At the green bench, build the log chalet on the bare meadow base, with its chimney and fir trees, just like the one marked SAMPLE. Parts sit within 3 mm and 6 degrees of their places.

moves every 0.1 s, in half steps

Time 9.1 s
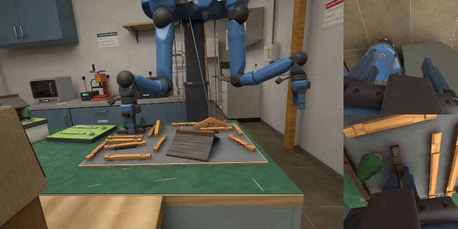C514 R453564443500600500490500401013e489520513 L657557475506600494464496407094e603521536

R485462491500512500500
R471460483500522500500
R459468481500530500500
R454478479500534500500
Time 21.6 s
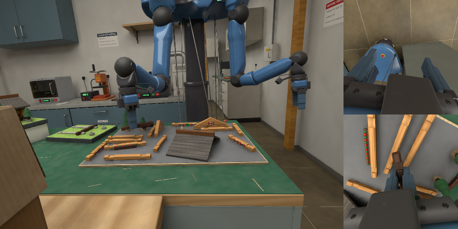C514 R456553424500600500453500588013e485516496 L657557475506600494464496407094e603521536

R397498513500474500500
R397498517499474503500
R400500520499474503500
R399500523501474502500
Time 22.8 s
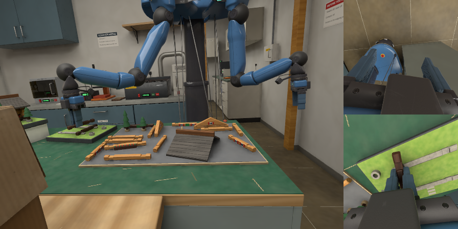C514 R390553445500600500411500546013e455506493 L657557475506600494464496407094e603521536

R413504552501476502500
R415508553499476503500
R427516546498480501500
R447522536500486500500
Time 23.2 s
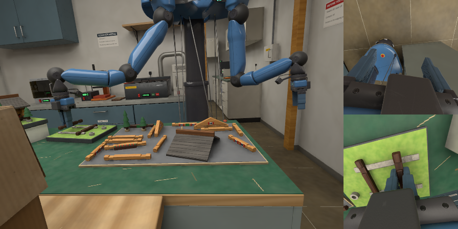C514 R373556456501600499405501531013e444500495 L657557475506600494464496407094e603521536

R469520522501492502500
R488516510501496502500
R498510501
hold
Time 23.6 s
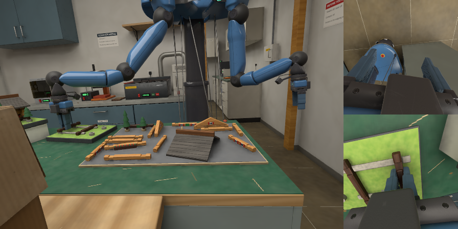C514 R370560458500600500404500528013e441498496 L657557475506600494464496407094e603521536

hold
hold
R500502500
R497506499
R497508499
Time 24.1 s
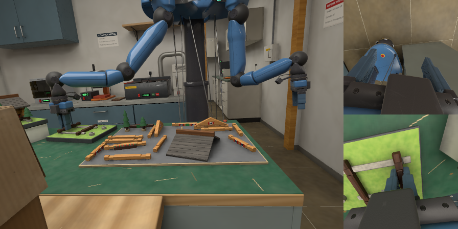C514 R370560458500600500404500528013e440497495 L657557475506600494464496407094e603521536

R500508500
R500510500
R500510500
hold
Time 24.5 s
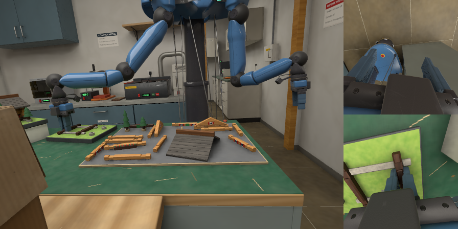C514 R370562458500600500404500528013e440497495 L657557475506600494464496407094e603521536

hold
R500502500500500500513
hold
hold
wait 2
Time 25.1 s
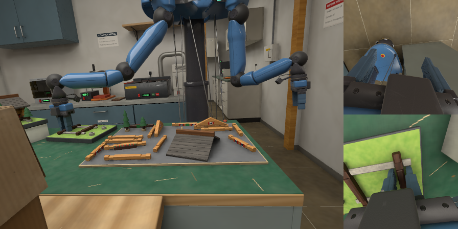C514 R370563458500600500404500528023e440497495 L657557475506600494464496407094e603521536

R500500500
R501492502
R501478502
R507460503500502500500
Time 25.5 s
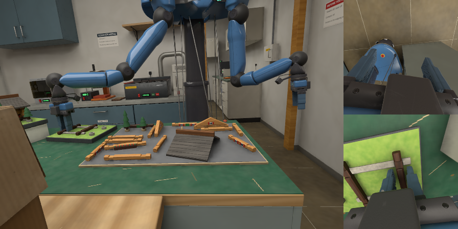C514 R370561458500600500404500528026e441498495 L657557475506600494464496407094e603521536

R516442507500506500500
R536438515500516500500
R559444527500526500500
R574462531498532501506
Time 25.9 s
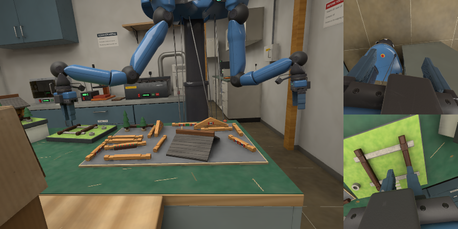C514 R378548461499600500408499539026e447504499 L657557475506600494464496407094e603521536

R578480531497534502500
R579496528496536505500
R577504525496536505500
R577510520495536503500
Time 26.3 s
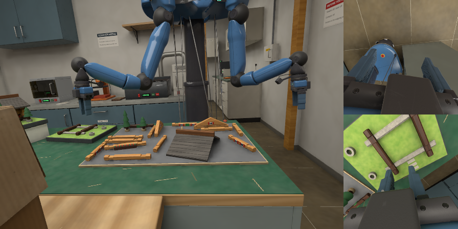C514 R393545467495600497420498560032e463514506 L657557475506600494464496407094e603521536

R577512518493536504500
R580510514494534501500
R580510511494534499500
R581510508494536499500
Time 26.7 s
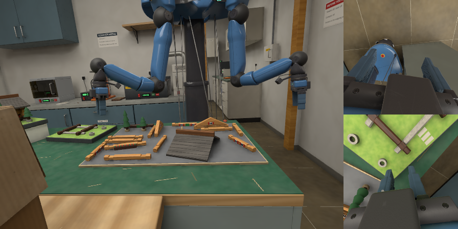C514 R412548470491599494441500581032e479519514 L657557475506600494464496407094e603521536

R581510506496536498500
R582510503497534495500
R582512498499534494500
R582512496499536494500
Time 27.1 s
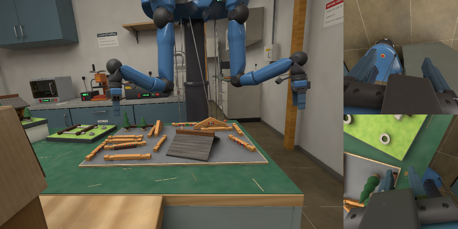C514 R431550471492600494465503594032e492521522 L657557475506600494464496407094e603521536

R583510493497536492500
R584510490497534492500
R585510485500534493500
R578510484500532493500
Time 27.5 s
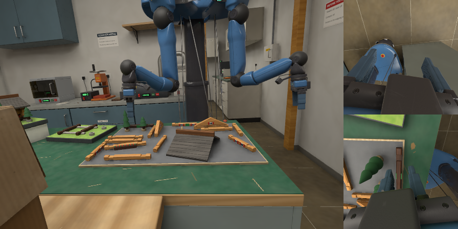C514 R450552468495600495492504600032e499521530 L657557475506600494464496407094e603521536

R564510486501528494500
R546512490501520494500
R526510493502512496500
R512508497502506496500
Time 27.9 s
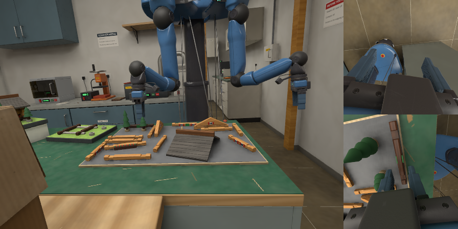C514 R460555466497600497509503600032e500521533 L657557475506600494464496407094e603521536

hold
hold
hold
R491504501502500499500
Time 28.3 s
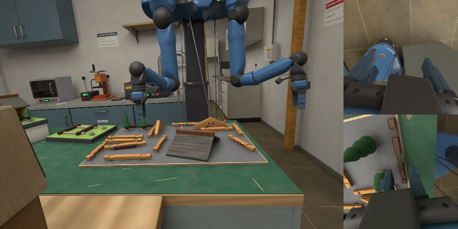C514 R461555466499600498509502600032e500521533 L657557475506600494464496407094e603521536

R482512502505500497500
R472524504
R467534504
R478536502
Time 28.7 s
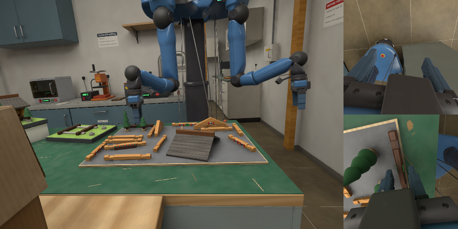C514 R455560467500600500510500600032e499521531 L657557475506600494464496407094e603521536

R489530502501500502486
R497520502
R500512500
hold
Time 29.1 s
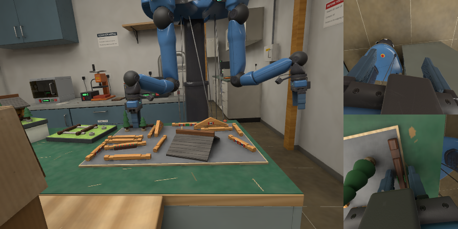C514 R454565467500600500510500600032e499521531 L657557475506600494464496407094e603521536

R500502500
R500500500500500500479
hold
hold
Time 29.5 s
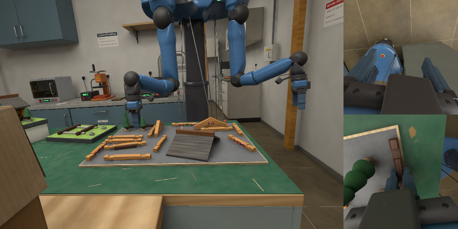C514 R454566467500600501510499600013e499521531 L657557475506600494464496407094e603521536

hold
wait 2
R497486499
R494472499
R479458501498502501500
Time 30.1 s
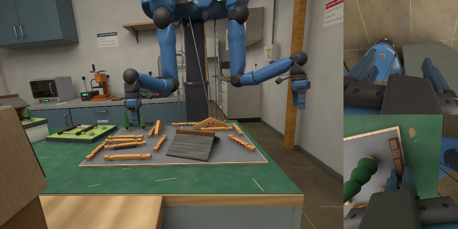C514 R453562467499600500510500600013e499521530 L657557475506600494464496407094e603521536

R456450502495504503500
R430458501493504504500
R411470501494506506500
R400482502499508506500
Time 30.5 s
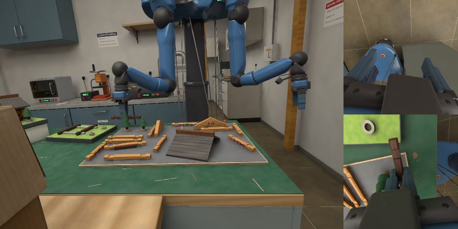C514 R439554467497600496513505599013e494521523 L657557475506600494464496407094e603521536

R398490503501508502500
R399494504503508501500
R401496503503508501500
R402496505503508498500
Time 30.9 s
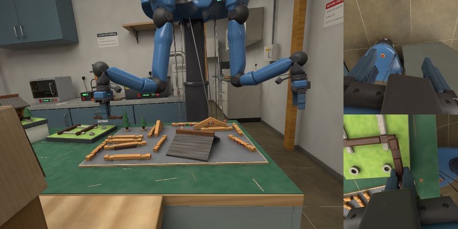C514 R417552468496600497519503598013e480519514 L657557475506600494464496407094e603521536

R402496505504508495500
R401502503504508495500
R403506504503508498500
R417514503502506499500
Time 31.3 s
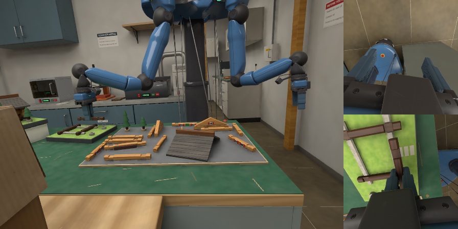C514 R392553469500600500526499597013e462513507 L657557475506600494464496407094e603521536

R436520503500504500500
R463520502
R486516500499502503500
R497510499
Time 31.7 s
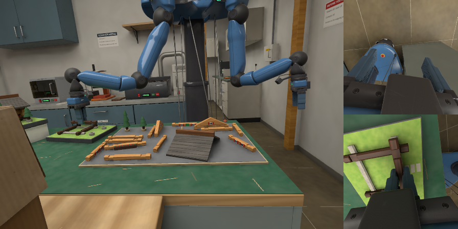C514 R385557469500600500528500596013e456510505 L657557475506600494464496407094e603521536

hold
hold
hold
R499502498
R501506497
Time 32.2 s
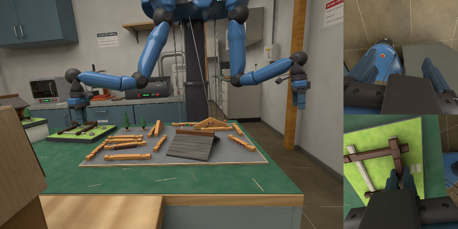C514 R385558469500600500528500596013e456510505 L657557475506600494464496407094e603521536

R501508497
R500510500
R500510500
R500510500
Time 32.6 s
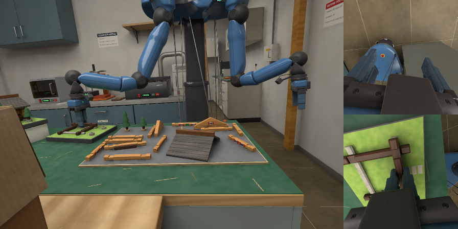C514 R385560469500600500528500596013e456510505 L657557475506600494464496407094e603521536

R500510500
hold
hold
hold
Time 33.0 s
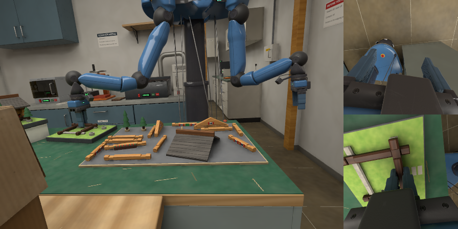C514 R385560469500600500528500596013e456510505 L657557475506600494464496407094e603521536

hold
R500500500
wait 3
R500500500500500500513
hold
hold
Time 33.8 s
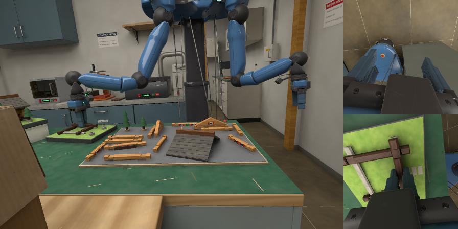C514 R385560469500600500528500596013e456510505 L657557475506600494464496407094e603521536

hold
hold
hold
hold
R500490500
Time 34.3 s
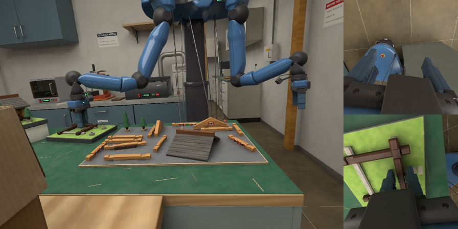C514 R385560469500600500528500596026e456510505 L657557475506600494464496407094e603521536

R501478497
R512462485
R529452470500498500500
R549460450500496500500
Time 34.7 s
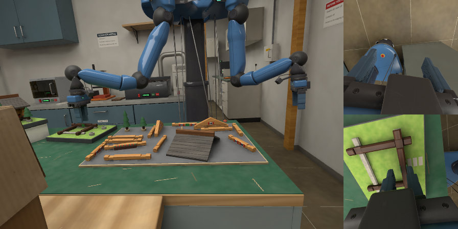C514 R388553466499600500527500596026e457510504 L657557475506600494464496407094e603521536

R564474432499496498506
R571488425499494498500
R571498425500494500500
R571504425500496500500
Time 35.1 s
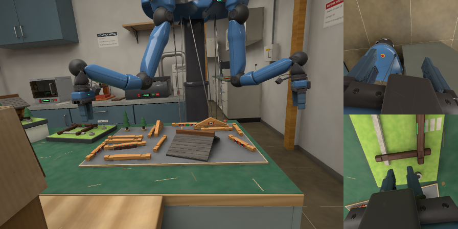C514 R403549450499600500523500597026e463512499 L657557475506600494464496407094e603521536

R571504425499496498500
R571504425499494498500
R570504423500494500500
R570504423500494500500
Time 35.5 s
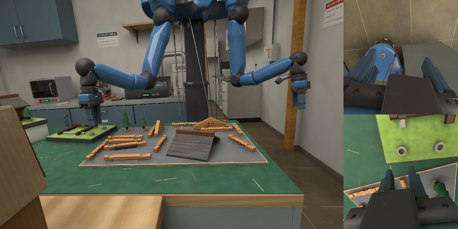C514 R419551433499600500519500598032e468511492 L657557475506600494464496407094e603521536

R573504424499494498500
R571504425499496498500
R571504425500496500500
R571504425500494500500
